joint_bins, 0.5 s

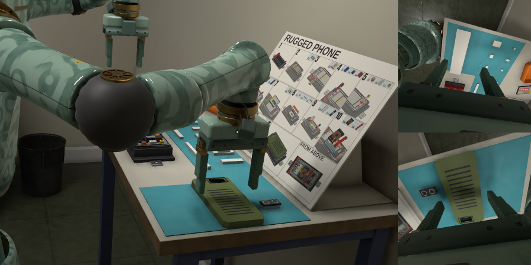R joints 94 65 -76 107 -132 115 92, 513 -347 40, 0 0 -100, -100 -1 0, 92. L joints 106 51 -72 125 148 -131 34, 436 205 135, 1 -1 -100, 100 2 1, 69. Torso joints 182. Base. Camera 167 -1055 403, 35 88 -33, 94 -34 10

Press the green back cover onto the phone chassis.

128 128 128 127 128 128 128 213 124 172 137 125 136 117 88 160 128 128 128 128
